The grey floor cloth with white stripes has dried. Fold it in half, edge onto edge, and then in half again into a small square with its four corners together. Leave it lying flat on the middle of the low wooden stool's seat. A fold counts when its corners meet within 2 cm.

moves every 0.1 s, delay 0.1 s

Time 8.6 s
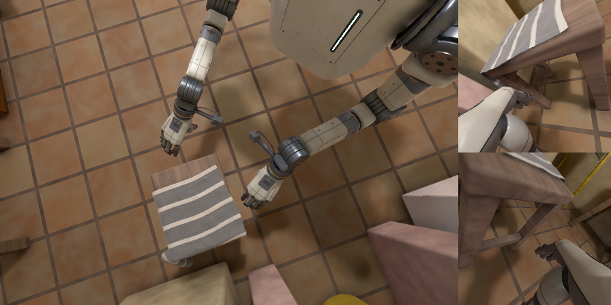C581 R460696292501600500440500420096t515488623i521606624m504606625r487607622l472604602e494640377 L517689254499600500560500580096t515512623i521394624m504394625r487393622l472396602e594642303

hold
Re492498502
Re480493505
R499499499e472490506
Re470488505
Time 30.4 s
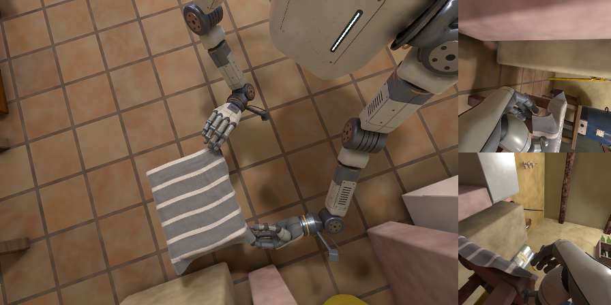C581 R487666281446514417505402480042t515519625i521575625m504576626r487576621l472577609e481638365 L515673219408467522539434564042t515481624i521425626m504425625r488424622l473422609e580640283

L499499501
hold
hold
R500497500 L500498500499500500500
R499494500499500500500 L500496501
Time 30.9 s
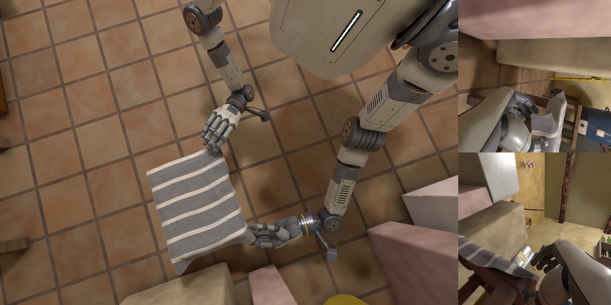C581 R487666281446514417504402480042t515519625i521575625m504576626r487576621l472577609e480638365 L514672220408467522539434564042t515481624i521425626m504425625r488424622l473422609e579641284

R498494500 L500496501
R499495500 L500498501
L500499501
R500499500
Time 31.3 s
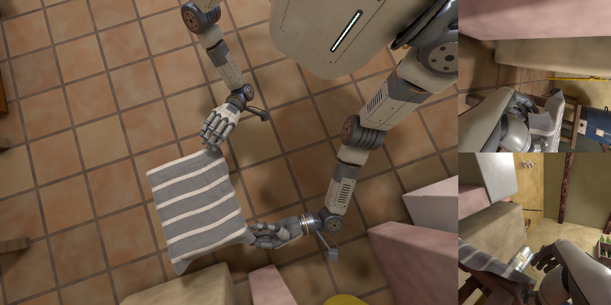C581 R487664281446514417504402481042t515519625i521575625m504576626r487576621l472577609e479637365 L514671220408467522539435565042t515481624i521425626m504425625r488424622l473422609e580641285

hold
Rt500505500i500496500m500495500r500495500l500494500 Lt500495500i500506500m500505500r500505500l500505500
hold
Rt500505500i500496500m500494500r500495500l500494500 Li500506500m500505500r500505500l500505500
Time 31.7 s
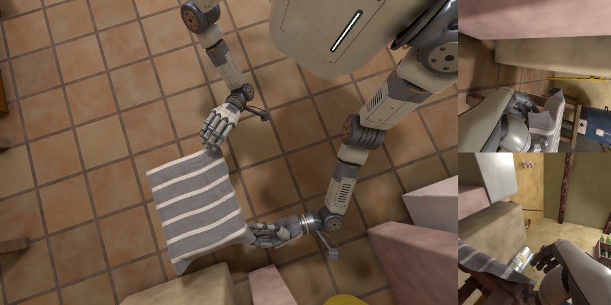C581 R487663281446514417504402481038t515520625i521573625m504573626r487574621l472575609e479637365 L514671220408467522539435565037t515480624i521428626m504427625r488426622l473424609e580641286

Rt500505500i500496500m500494500r500495500l500495500 Lt500496500i500506500m500505500r500505500l500505500
Rt500504500i500496500m500494500r500495500l500495500 Lt500496500i500506500m500505500r500505500l500505500
Rt500504500i500496500m500494500r500495500l500495500 Lt500496500i500506500m500505500r500505500l500505500
Rt500505500i500496500m500494500r500495500l500495500 Lt500495500i500506500m500505500r500505500l500505500
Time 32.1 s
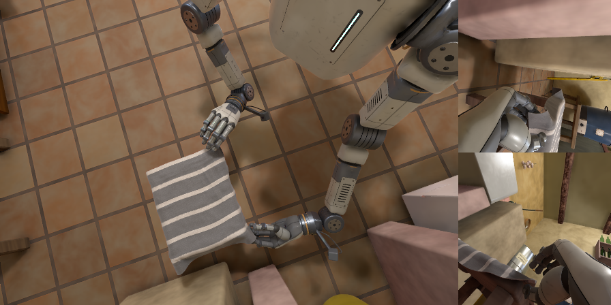C581 R487663281446514417504402481026t516526625i521568625m504566626r487567621l472568609e479637365 L514671220408467522539435565025t515475625i521435626m504433625r488432622l472431609e580641286

Rt499505500i500496500m500494500r500495500l500495500 Lt500495500i500506500m500505500r500505500l500505500
Rt499505500i500496500m500494500r500495500l500496500 Lt500495500i500506500m500505500r500505500l500505500
Rt500505500i500496500m500494500r500495500l500496500 Lt500495500i500506500m500505500r500505500l500505500
Rt500505500i500496500m500494500r500495500l501496500 Lt500495500i500507500m500505500r500505500l500505500
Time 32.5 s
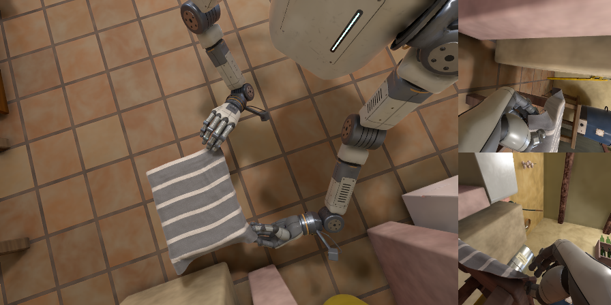C581 R487663281446514417504402481015t515532625i521564625m504559626r487562621l472562609e479637365 L514671220408467522539435565013t515469625i521442626m504439625r488438622l472437609e580641286

Rt500505500i500495500m500494500r500495500l501496500 Lt500495500i500507500m500505500r500505500l500505500
Rt500505500i500495500m500494500r500495500l500496500 Lt500495500i500507499m500505500r500505500l500505500
Rt500505500i500495500m500494500r500495500l500496500 Lt500495500i500507498m500505500r500505500l500505500
Rt500505500i500495500m500494499r500495500l500496500 Lt500495500m500505500r500505500l500505500
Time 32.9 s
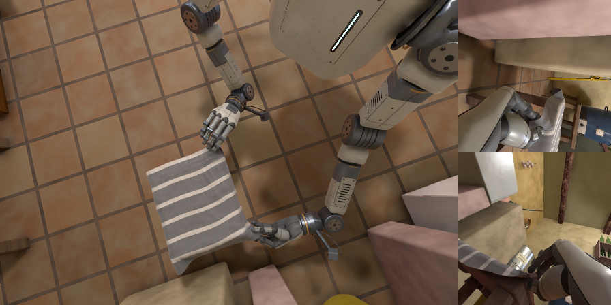C581 R487663281446514417504402481003t515537625i521558625m504552626r487556622l472558609e479637365 L514671220408467522539435565002t515464625i521450626m504445625r488444622l472443609e580641286

Rt500505500i500495500r500495500l500496500 Lt500493500m500505500r500506500l501505500
Rt500507499i500495500r500495500l500496500 Lt500492499m500505500r500506500l501505500
Rt500507499i500494499r500495500l500496500 Lt500495498i499503499m500501499r500505500l500505500
Ri500493499l500496500 Lt502483494i499509496m500503498l500503500
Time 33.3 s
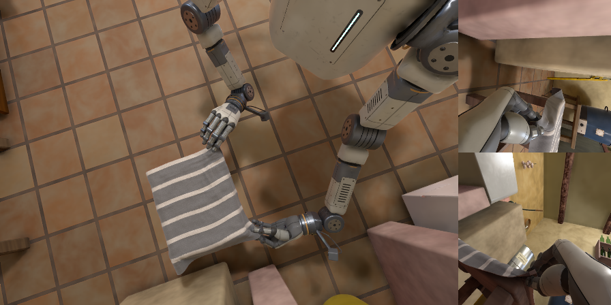C581 R487663281446514417504402481000t515540625i521554626m504549626r487550622l472553609e479637365 L514671220408467522539435565000t515463626i522449626m504451626r488451622l473449609e580641286

Rt500503499i500493498 Lt503472488i498516493m500505496
Rt500510496i499494498m500496498 Lt505464483i497520491m501508496
Rt502523491i498489495m501493496 Lm501508496
Rt503534485i498484493m501490495
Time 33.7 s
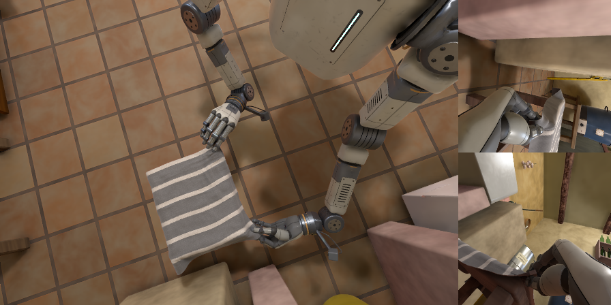C581 R487663281446514417504402481000t515539625i521552626m504548626r487547622l472549609e479637365 L514671220408467522539435565000t514460625i521450626m504450625r488453622l472451609e580641286

Rt504535483i498482492
R500499500 L500499499
R501497500499501499500m503491495 L501496499502500498500
R502493500498501498500 L502490500504499495500e514502509
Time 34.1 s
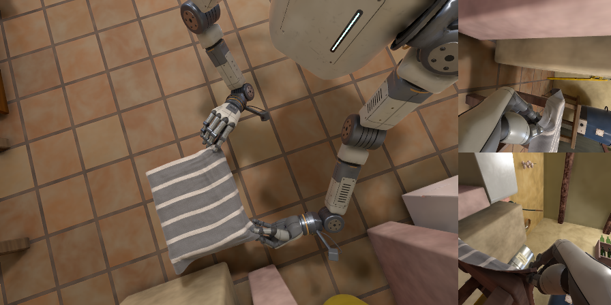C581 R487663281446514417504402481000t516545624i524554627m503544624r487547622l472549609e479637365 L514670220408467522539434565000t515460625i523450626m505450625r488453622l472451609e580641286

R503489500498502497500 L502483501507499493500e524502512
R503486500497503496500 L501477501508499492500e526501510
R503484500496503495500 L499475501509499491500
R503483499496503495500 L499474500509499491500
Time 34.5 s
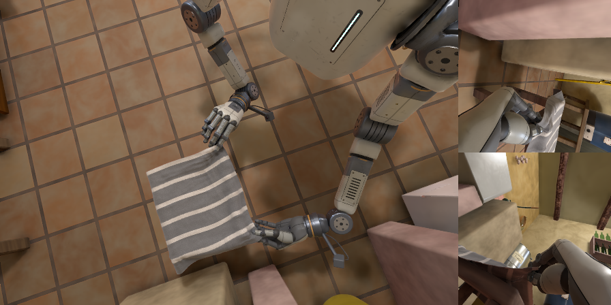C581 R488657281444513418497401486000t516547623i525554627m506543624r487547622l472549609e479637366 L514661220404478517528423557000t514459625i523450626m504450625r488453622l472451609e591642290

R503484499497503496500 L497474500508499492500
R503486500497503496500 L496476499507499493500
R503489500497502497500 L497480499506499494500
R502492499498501498500 L498486499504499496500
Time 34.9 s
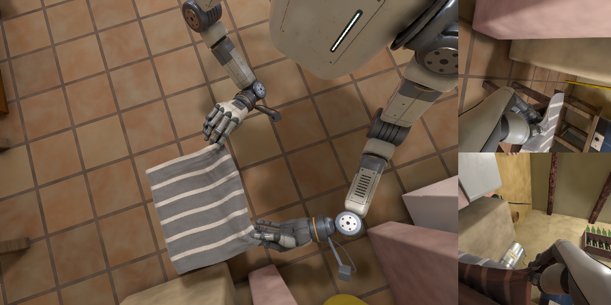C581 R489652281441513420491401490000t516547623i525554627m506543624r487547622l472549609e480638367 L513653220402486514519415549000t514459625i523450626m504450625r488453622l472451609e595640288

R501495499498501499500
R500499500 L499498500
R500500501500500500500
hold
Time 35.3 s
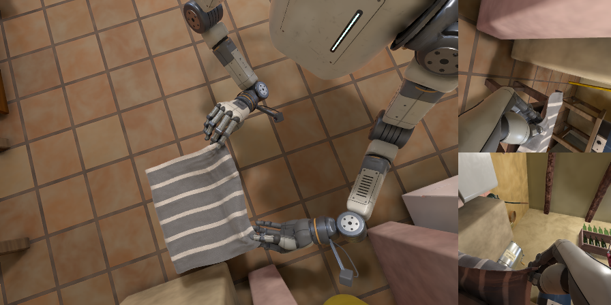C581 R489650280441512421490401492000t516547623i525554627m506543624r487547622l472549609e481638366 L513650220402489513516413547000t514459625i523450626m504450625r488453622l472451609e596640287

hold
hold
hold
hold
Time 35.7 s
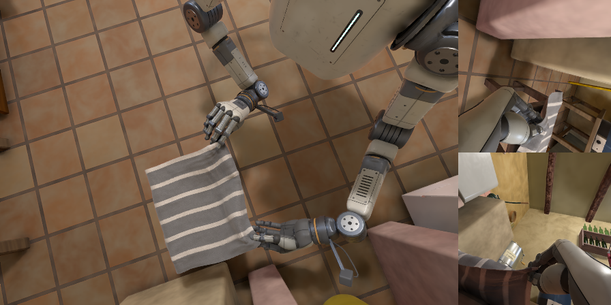C581 R490650281441513420490401492000t516547623i525554627m506543624r487547622l472549609e481638367 L513650220402488513517414547000t514459625i523450626m504450625r488453622l472451609e596640287

hold
hold
R500493500499501499500 L500493500502500498500
R500485500498501498500 L500484500504500497500
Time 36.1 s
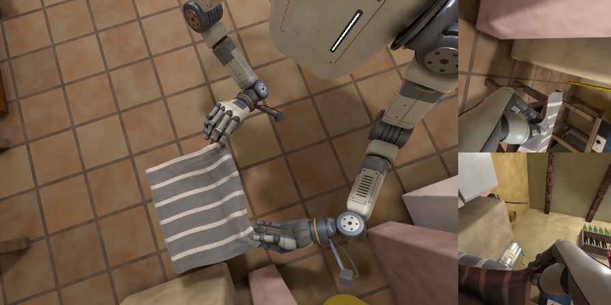C581 R489650281441513421490401492000t516547623i525554627m506543624r487547622l472549609e480638367 L513650220402489513516413547000t514459625i523450626m504450625r488453622l472451609e596640287

R501476500497502496500 L500474499505500495500
R501470500496502495500 L499468500506501494500
R501466501495503495500e496498499 L499464500506501493500
R501464501495503496500 L500464500507500493500
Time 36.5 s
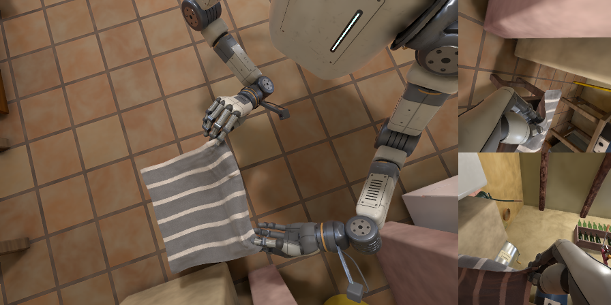C581 R490638281439513422483401497000t516547623i526554627m506543624r487547622l472549609e480637368 L513638220401496513509409540000t514459625i523450626m504450625r488453622l472451609e598638281

R502464501495503496500 L500463500507500493500
R502464502495503495500 L500462500507500493500
R503464502495503495500 L501462499507500493500
R503465501495502495500 L501464500507500494500
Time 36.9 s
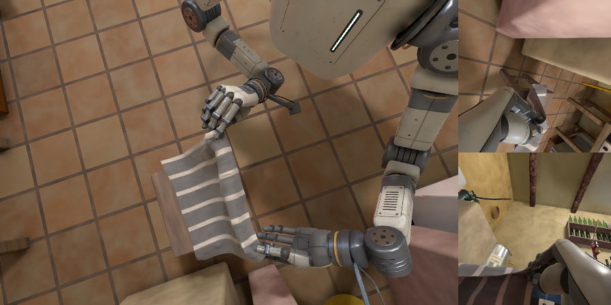C581 R491620282436512424475403506000t516547623i526554627m506543624r487547622l472549609e480638366 L513620220401507513497404529000t514459625i523450626m504450625r488453622l472451609e596630266

R504464501495502495500 L502463500507501494500
R504464501495503496500e507504486 L503463501506501494500
R505466502495503496500e503502477 L503464501506500494500e493473472
R505467502495503496500e504501475 L503466501506500494500e500468473
